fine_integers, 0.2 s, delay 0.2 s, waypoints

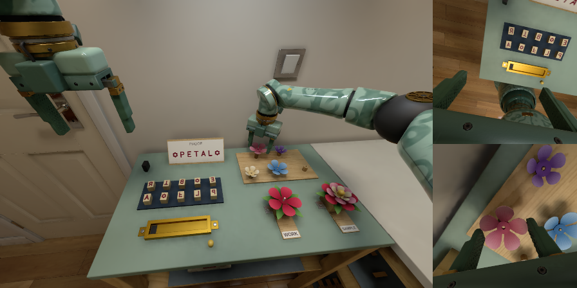R 616 -295 67, -1 0 -100, -73 -68 0, 64. L 490 137 310, 0 0 -100, -18 -98 0, 110. Base. Camera 202 -20 465, 75 -18 -63, -24 -97 0
61603,-29517,6736,-28796,12547,106,6422,48997,13724,30954,-31293,2772,0,11000,0,0,0

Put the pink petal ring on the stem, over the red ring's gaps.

54364,-28743,10407,-28130,13990,150,6337,48962,13709,30972,-31294,2760,-21,11000,37,4,-1
